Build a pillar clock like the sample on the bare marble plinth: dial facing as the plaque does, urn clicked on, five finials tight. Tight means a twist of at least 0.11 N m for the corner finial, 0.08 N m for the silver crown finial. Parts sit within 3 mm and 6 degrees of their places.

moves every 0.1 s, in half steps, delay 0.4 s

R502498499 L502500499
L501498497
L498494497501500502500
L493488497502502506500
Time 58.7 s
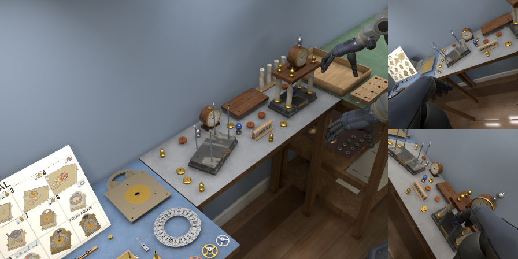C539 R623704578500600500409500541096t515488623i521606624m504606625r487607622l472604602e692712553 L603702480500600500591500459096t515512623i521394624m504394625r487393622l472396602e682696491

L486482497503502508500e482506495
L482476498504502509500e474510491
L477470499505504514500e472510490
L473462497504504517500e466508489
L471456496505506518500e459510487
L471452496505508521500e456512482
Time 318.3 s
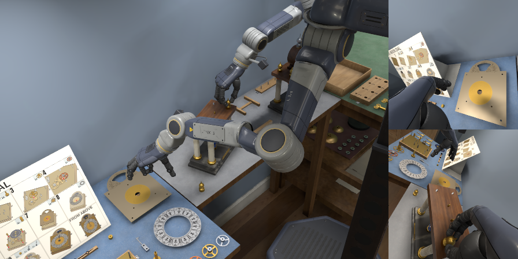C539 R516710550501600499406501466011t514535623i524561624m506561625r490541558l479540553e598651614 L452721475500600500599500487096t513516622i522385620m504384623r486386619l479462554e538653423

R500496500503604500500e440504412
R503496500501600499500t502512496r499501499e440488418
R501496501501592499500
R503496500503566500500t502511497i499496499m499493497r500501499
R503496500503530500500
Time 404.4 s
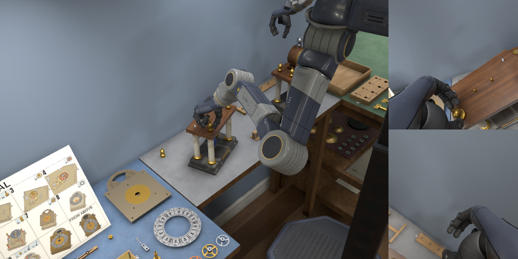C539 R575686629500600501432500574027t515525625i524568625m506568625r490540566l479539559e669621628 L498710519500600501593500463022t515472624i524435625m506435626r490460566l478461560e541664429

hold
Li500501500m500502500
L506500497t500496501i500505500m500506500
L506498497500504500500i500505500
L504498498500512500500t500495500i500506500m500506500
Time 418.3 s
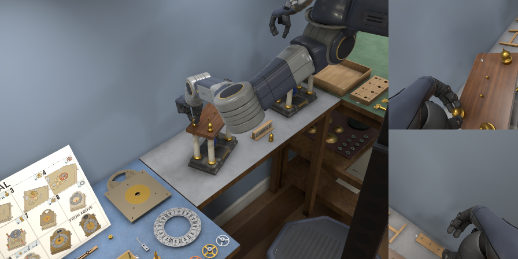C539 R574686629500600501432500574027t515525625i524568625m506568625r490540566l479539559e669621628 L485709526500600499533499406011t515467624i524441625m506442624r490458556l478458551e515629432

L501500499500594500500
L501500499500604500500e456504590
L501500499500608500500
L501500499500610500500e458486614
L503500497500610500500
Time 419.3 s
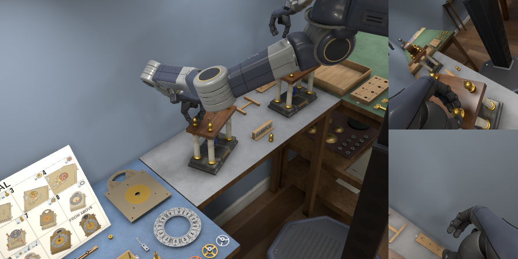C539 R574686629500600501432500574027t515525625i524568625m506568625r490540566l479539559e669621628 L485709526501600500404501472011t515467624i524441625m506442625r490458556l478458551e503637465

L501500499499524501500
Li498509497m500506498r500499499
hold
hold
hold
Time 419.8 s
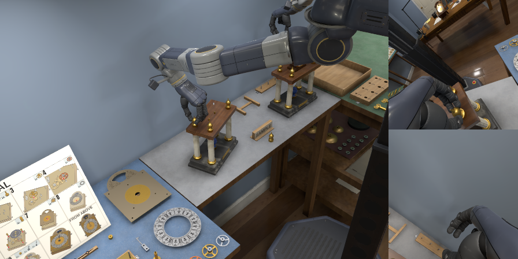C539 R575686630500600501432500574027t515525625i524568625m506568625r490540566l479539559e669621628 L485709526501600500416501554011t516467624i524441625m506442624r490458556l478458551e501632483

L500500497500488500500t500491497i499505498m500504498e500496500
L500498497500470500500t500498500i500501500m500501500
L500498497501440501500t500501500i500499500m500499500
L501500496501412501500t501503500i500497500m500498500e503518438
L501500496500398500500t501504500i500497500m500497500
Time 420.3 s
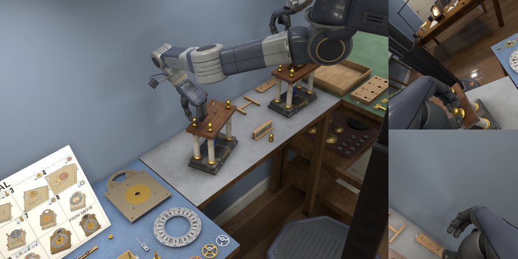C539 R575686629500600501432500574027t515525625i524568625m506568625r490540566l479539559e669621628 L485709526500600500416500555011t516467624i524441625m507441625r490457556l478458551e501632484

L501500496500396500500i500497500e513518409
L503500497501396501500t500501500m500499499
L503498497501396501500m500499500r500500501e531516395
L501498499503394500500m500499500
L504498498503394500500e543512406
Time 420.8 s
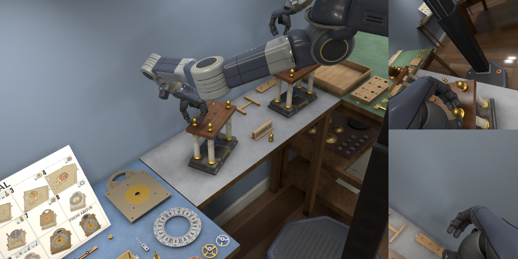C539 R575686629500600501432500574027t515525625i524568625m506568625r490540566l479539559e669621628 L485709526500600499401500486018t516471624i524438625m507438626r490457556l478458551e501635472

L504498498501398501500r500501501l500501501
L504498498501402501500i500499500m500499500r500502504e532478432
L503498500501420501500r500500504l500502505e514454456
L503498500501440501500r500501504l500501503
L503500500500448500500m499500500l501502504
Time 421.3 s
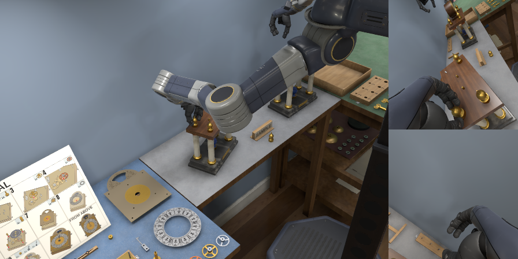C539 R575686629500600501432500574027t515525625i524568625m506568625r490540566l479539559e669621628 L485709525500600499458499409020t515471624i524436625m507436625r490457557l478458551e510639444

L503500500500450500500r500500502l501501503
L506500500500452500500r500500502e501492496
L506498500501450499500r500500502e521544486
L503498500500448500500r500500502l500500502
L501498499499446501500r500500502
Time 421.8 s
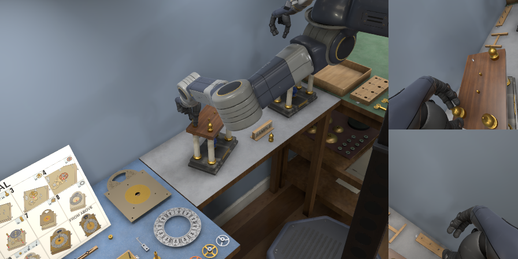C539 R574686629500600501432500574027t515525625i524568625m506568625r490540566l479539559e669621628 L485709525500600499523499403021t515471624i524436625m506435625r490459562l478461556e514629433

L501500499499430501500
L500500500500410503500r500501501
L497498500500398503500e517600562
L500498500500394500500
L503500500499400501500e493562594
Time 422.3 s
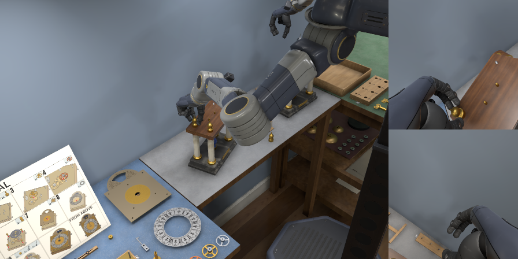C539 R575686629500600501432499574027t515525625i524568625m506568625r490540566l479539559e669621628 L486709526501600499567499426021t515471624i524436625m506435625r490459565l478462559e519638431

L503502500497412500500
L503500497497440500500
hold
L503500497
hold
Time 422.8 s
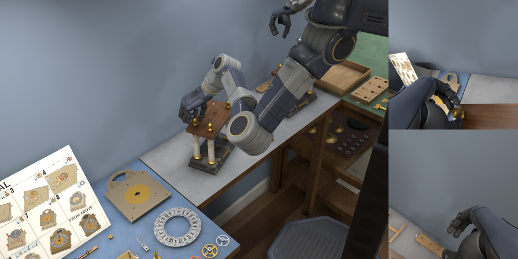C539 R575686629500600501432499574027t515525625i524568625m506568625r490540566l479539559e669621628 L485709526500600501600500510021t515471624i524436625m506435625r490460566l478461559e523663447

hold
hold
hold
L499500499
hold
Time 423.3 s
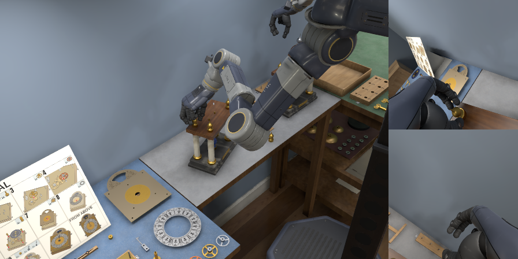C539 R575686629500600501432499574027t515525625i524568625m506568625r490540566l479539559e669621628 L486709526500600500596500528021t515471624i524436625m506435625r490460566l478461559e523666456

hold
L503500497t500499500i499501500m500502500
L503500497500504500500i499500500m500501500
L503498497500512500500t500493499i499502500m500503499r500500499l500499499
L503498497500526500500t499500500i500499500m500501500r500500501l500499500e499486475
L501500499500556500500t500495499i500502500m500503499r500500499l501500499
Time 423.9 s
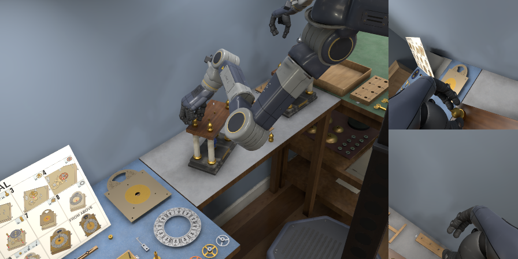C539 R575686629500600501432500574027t515525625i524568625m506568625r490540566l479539559e669621628 L485709526500600500596500527021t515471624i524436625m506435625r490460566l478461559e522666456

L500498497501586499500t501490497i500505499m500505498r500500497l501500498e505452415
L501498496501602499500t501486496i499507498m500507497
L501498496500602500500r500500497l501500497e492416420
L501498496503594500500t499488496i499504499m500507498r500500497
L500498497501584499500l501499498
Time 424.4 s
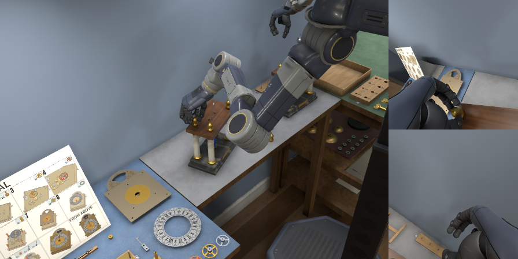C539 R575686630500600501432500574027t515525625i524568625m506568625r490540566l479539559e669621628 L485709526500600499600500504016t515468624i523436625m506438625r490460566l478461559e523663449

L500498497501574499500t498489496r500500497l500500498e459394495
L500498497503562500500i500505498l500500498
L500498497503552500500r500499497l500500498
L499498499500548500500
L499498499500550500500e500522506
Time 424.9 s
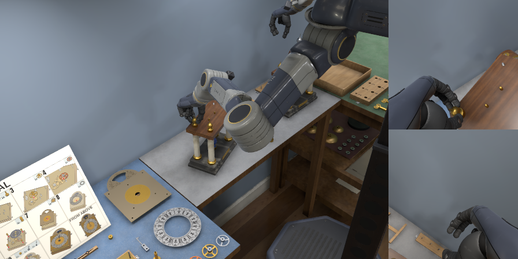C539 R575686629500600501432500574027t515525625i524568625m506568625r490540566l479539559e669621628 L486710526501600499565499424011t517465623i523439625m506439625r490460561l479461555e520641431

L499498499500558500500i499504499r500499498l500499499
L499498499501566499500
L499498499501574499500
L500498500501586499500t497489497m500508497r499499499l500499499e473524556
L500498500500598500500
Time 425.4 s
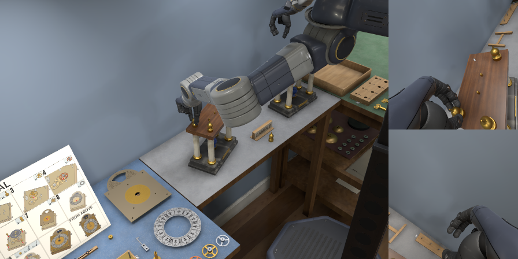C539 R575686629500600501432500574027t515525625i524568625m506568625r490540566l479539559e669621628 L486710526500600499519499402011t517465623i524440624m506439625r490459558l479460553e514628433

L500498500500604500500e455500597
L501498501501604499500
L501498501500604500500t497491497i499504499m499506497r500499500e462484612
L503498500499606499500t497492497i499503499
L503498500499606499500t497493498i500502500m500505498e481482613
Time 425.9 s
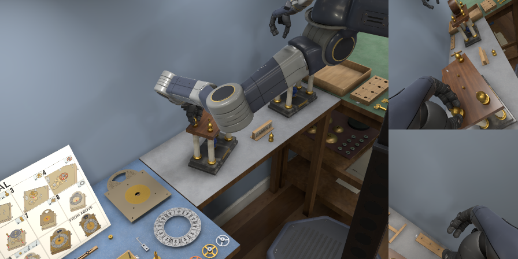C539 R575686629500600501432499574027t515525625i524568625m506568625r490540566l479539559e669621628 L485710525500600500446499416011t517465624i524440625m506439625r490458556l478459551e510638444

L504498501499602499500m500506498
L504496501500596500500t498491497i500503499m500507497
L503496500500580500500i499502499e500484557
L504498498497546500500t497493497i499501499m500506497
L504496498497516500500m500505498
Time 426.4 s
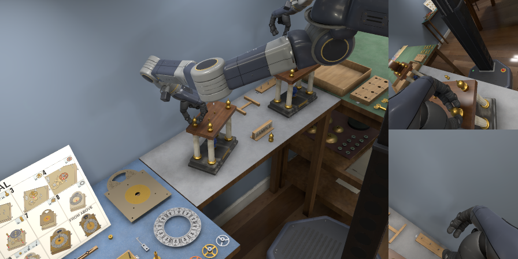C539 R574686629500600501432499574027t515525625i524568625m506568625r490540566l479539559e669621628 L485710525500600500400500499012t516466624i523440625m506439625r490457556l478458551e501634472

Lm500505498
Lt498488496i500503499m500507497
hold
Lt499487496m500508497
L506496500
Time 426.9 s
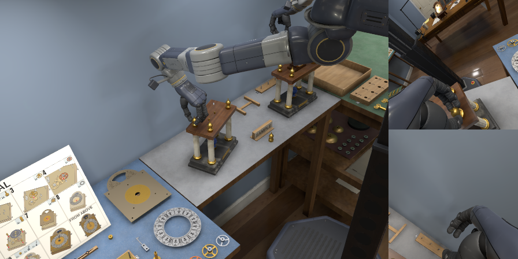C539 R575686629500600501432500574027t515525625i524568625m506568625r490540566l479539559e669621628 L485710526500600500415500553012t515467624i523440624m506439625r490457556l478458551e501631484

L507494498
hold
hold
L504494498500488500500t499489497m499506498
L506496497500472500500t500496499i500501500m500502499
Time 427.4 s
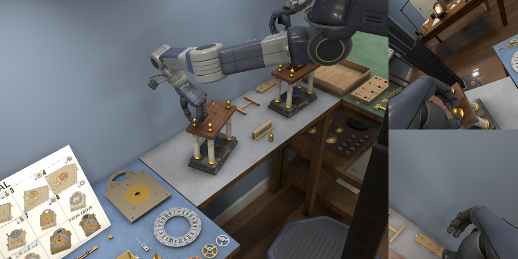C539 R574686629500600501432500574027t515525625i524568625m506568625r490540566l479539559e669621628 L485710526500600499415500553012t515466624i524441624m507439625r490457556l478458551e501631484

L506496497501440501500t500501500i500499500m500499500e500510465
L506496497501412501500t500502500i500498500m500498500
L503498497501398499500i500497500m500497500e508518420
L501500496501394499500i500498500
L501500496500394500500i500501500e524516397
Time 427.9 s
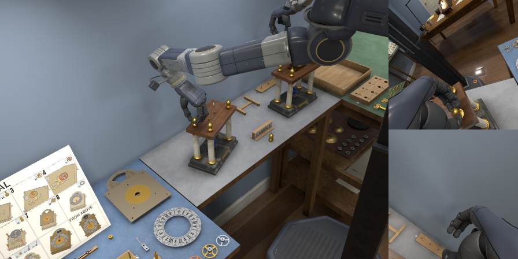C539 R574686629500600501432500574027t515525625i524568625m506568625r490540566l479539559e669621628 L485709526500600499410500544012t515467624i524441624m506439625r490457556l478458551e501632482

L503500497501394501500i500501500
L503500497501394501500e541512396
L501498499501394501500t501501500i500498501m500499500r500500503l501502502
L501498499501398501500l501502503e540496420
L501498499501404501500m500499500r500500503e530472435
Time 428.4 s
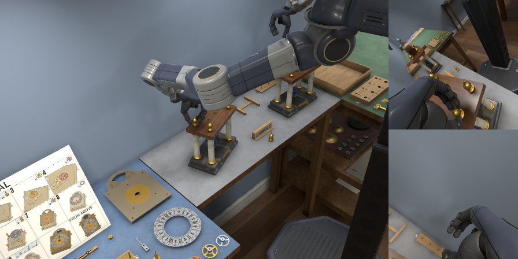C539 R575686629500600501432500574027t515525625i524568625m506568625r490540566l479539559e669621628 L485709525500600499411500455017t514470624i524438624m506437625r490457556l478458551e504636459

L503498500501420501500i500499500e512454460
L503498500503440500500r500501501l500500501e499446480
L501498499501450501500r500501501l500500501
L501500499500452500500t500501500i500499500r500500502l500500502e492464503
L506500500501454499500r500500502e505504494
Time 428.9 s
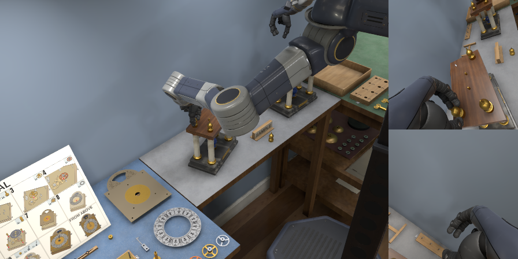C539 R575686629500600501432500574027t515525625i524568625m506568625r490540566l479539559e669621628 L485709525500600499487499401019t515470624i524437625m506435625r490457559l479460553e514635436

L506500500501452499500l500500502e518542486
L503498500500448500500r500500502
L500498497500448503500i500499500l500500502
L500498497499440501500r500501502
L500500500499418501500e525598529
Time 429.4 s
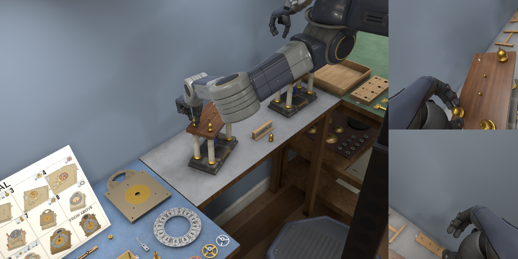C539 R574686630500600501432500574027t515525625i524568625m506568625r490540566l479539559e669621628 L486709525501600499537499407020t515471624i524436625m506435625r490458561l478461556e513625433

L499498501499402501500l501500501
L499498501499396501500r500501501e503588579
L503500500499398501500
L504500498499406501500r500501501l500500501e484546594
L504502498497426500500r500500501e478520577
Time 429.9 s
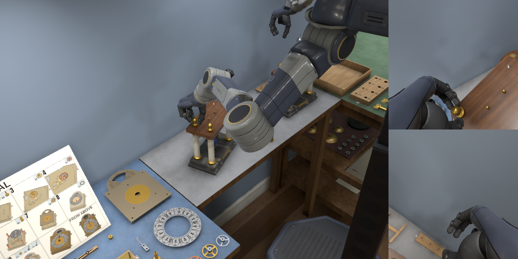C539 R575686629500600501432499574027t515525625i524568625m506568625r490540566l479539559e669621628 L486709525501600500582499443021t515471624i524435625m506435625r490459564l478461558e521647433

L501500499497462500500r500500501
L503500497
hold
L503500497500500500500
hold
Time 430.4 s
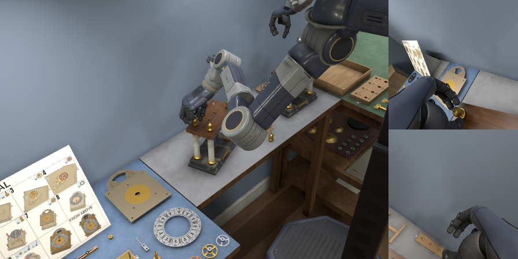C539 R575686630500600501432500574027t515525625i524568625m506568625r490540566l479539559e669621628 L486709526500600501596500527021t515471624i524435625m506435625r490460565l479461559e520663454

hold
hold
hold
L499500499
L499502499
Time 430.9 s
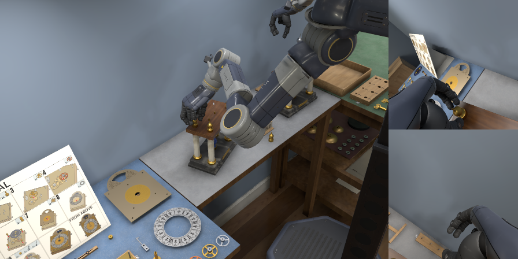C539 R575686629500600501432499574027t515525625i524568625m506568625r490540566l479539559e669621628 L486709525500600500595500532021t515471624i524435625m506435625r490460566l478461559e520663456

hold
hold
L501498499500502500500m500501500
L501498499500506500500t500496500i500504500m500504500
L501498499500512500500m500504500
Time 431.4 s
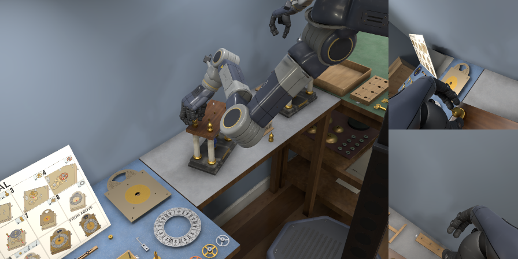C539 R575686629500600501432500574027t515525625i524568625m506568625r490540566l479539559e669621628 L485709526500600500595500532021t515471624i524435625m506435625r490460566l478461559e520663456

L501500499500524500500t500499500i500501500m500501500
L500500497500556500500t500496499i500501500m500502499e503472443
L500498497501588499500t501491497i499503499m500505498r500500497l500500498
L501498496501602499500t501485495i499507498m499508497l501500497e504430406
L501498496501604501500t500486496r500500497
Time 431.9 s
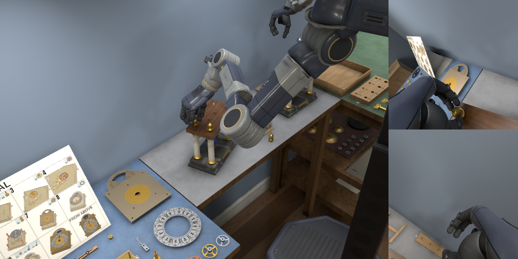C539 R575686629500600501432500574027t515525625i524568625m506568625r490540566l479539559e669621628 L485709526500600500596500527016t515469624i524438625m506438625r490460566l478461559e520663455

L501498496500598500500r500500497l501499497e485402443
L501498496501590499500r500500497
L500498497501574499500t498489496r500500497l500500498
L500498497503556500500r500500497l500500498e464400513
L500498497503546500500
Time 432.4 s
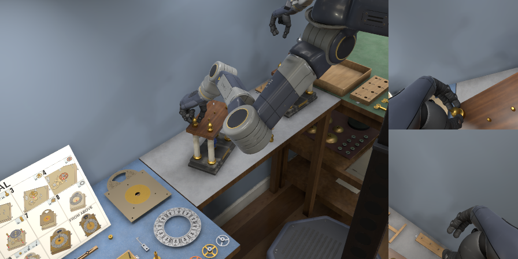C539 R575686629500600501432499574027t515525625i524568625m506568625r490540566l479539559e669621628 L486710526500600499587499451011t517466623i523440624m506440625r490460563l479461557e520649435

L497498497500540500500r500499497l500499498e481454518
L496498499500540500500e501518501
L496498499500548500500e521574486
L497498497501560501500t497489496r499499499l500499499e527602495
L497498497503568500500e513584515
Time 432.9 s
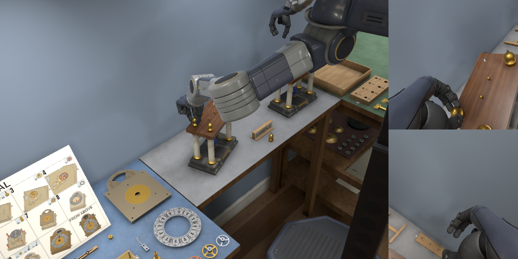C539 R574686629500600501432500574027t515525625i524568625m506568625r490540566l479539559e669621628 L486710526501600500540499408011t517465623i523440624m505439625r490460559l479460553e512621434

L499498499501578499500
L497498500499592499500r500498499
L497498500500602500500
L500498500500606500500e452490600
L500498500500606500500t496489496
